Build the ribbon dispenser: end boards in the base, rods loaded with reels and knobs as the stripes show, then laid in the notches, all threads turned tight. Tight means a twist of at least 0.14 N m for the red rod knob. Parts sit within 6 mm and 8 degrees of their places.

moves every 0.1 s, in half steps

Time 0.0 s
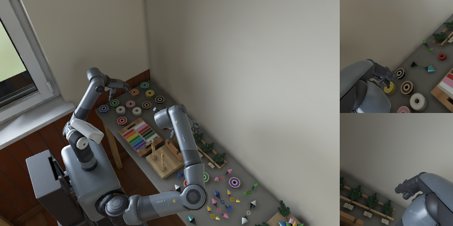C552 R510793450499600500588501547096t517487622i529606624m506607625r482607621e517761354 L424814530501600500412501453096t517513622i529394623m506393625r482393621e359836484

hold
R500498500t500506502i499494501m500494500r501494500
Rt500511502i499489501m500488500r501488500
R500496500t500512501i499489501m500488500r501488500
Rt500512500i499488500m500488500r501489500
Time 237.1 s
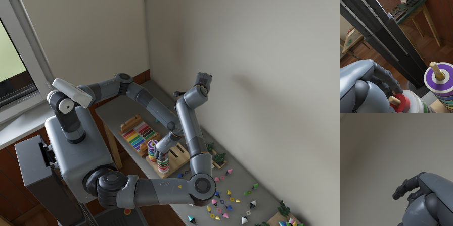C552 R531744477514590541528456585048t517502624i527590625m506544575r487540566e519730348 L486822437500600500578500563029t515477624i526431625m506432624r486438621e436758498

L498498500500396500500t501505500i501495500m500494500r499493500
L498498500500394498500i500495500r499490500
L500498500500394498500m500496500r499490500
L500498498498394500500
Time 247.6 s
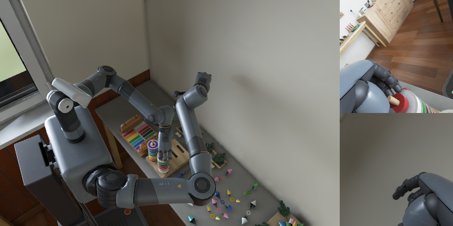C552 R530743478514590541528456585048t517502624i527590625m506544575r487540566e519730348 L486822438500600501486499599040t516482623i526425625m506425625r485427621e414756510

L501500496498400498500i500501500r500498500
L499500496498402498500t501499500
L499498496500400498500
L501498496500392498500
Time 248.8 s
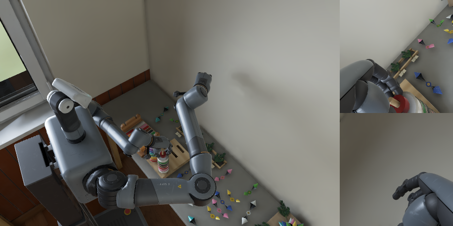C552 R531744478514590541528456585048t517502624i527590625m506544575r487540566e519730348 L486822437500600500409500459029t517477624i525432625m506431625r485430621e396793485

Lt500501500i500502500m500506500r500505500
Lr500505500
Lt501490498i500504498m500500499r500505500
L500500500t502479495i499510497m500502498
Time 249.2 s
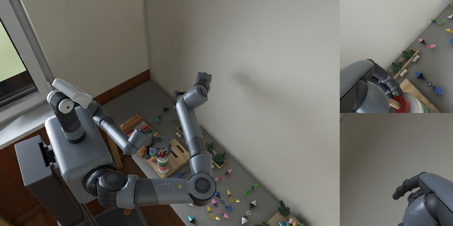C552 R531743478514590541528456585048t517502624i527590625m506544575r487540566e519730348 L486822437500600500409500458028t517478624i525434625m506434625r486436621e396793485

Lt501479495
Li499511497m500505498r500501500
Lt502483496i499512497m500507498r500501500
hold
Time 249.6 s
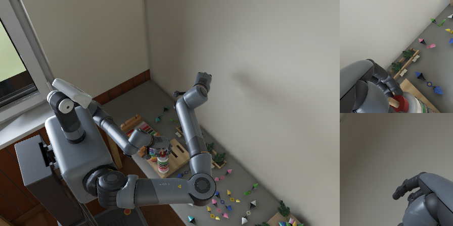C552 R531743478514590541528456585048t517502624i527590625m506544575r487540566e519730348 L486822437500600500409500458025t516475623i525434625m506432625r486439621e396793485

L500500500500504500500t503482495
L500504500500520500500t504481495
L500506500500540500500t504480494i499512496
L498510500500566502500t503479494i499513496m500507497
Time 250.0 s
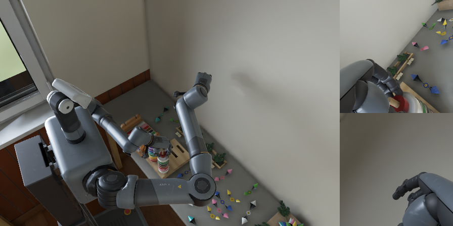C552 R530743477514590542528456585048t517502624i527590625m506544575r487540566e519730348 L486822437501600500404501473025t517475623i525434625m506433625r486439621e395790489

L498512502500590502500t503476493i499515495m500508497
L498510502500602502500t503475492
L498508502500602502500
L500510502498602502500
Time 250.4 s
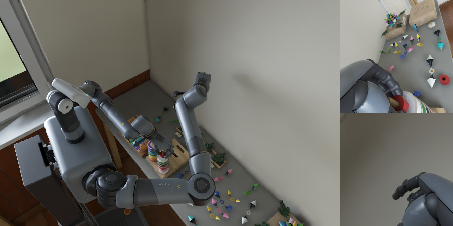C552 R530743478514590541528456585048t517502624i527590625m506544575r487540566e519730348 L486823437501600501410500543024t517475623i525435624m506433624r486439621e395773505

L499510504498602502500
L499510506500600502500
L499508506500600502500
L499508504499602504500
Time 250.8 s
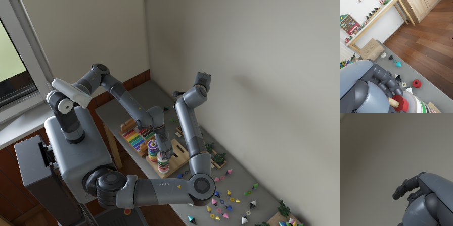C552 R530743477514590541528456585048t517502624i527590625m506544575r487540566e519730348 L486823437501600501456500590024t517475623i525435624m506433624r486439621e410754512

L500508502499602504500
L500508502500602502500
L500508502500604502500
L502508500502604502500
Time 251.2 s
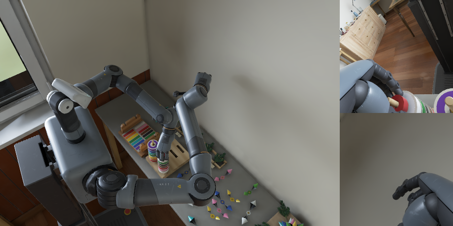C552 R530743478514590541528456585048t517502624i527590625m506544575r487540566e519730348 L486823437501600500531500595024t517475623i525435624m506433624r486439621e427753506

L502508500502600502500
L502506500502580502500
L500506500502554500500
L500508502502528500500
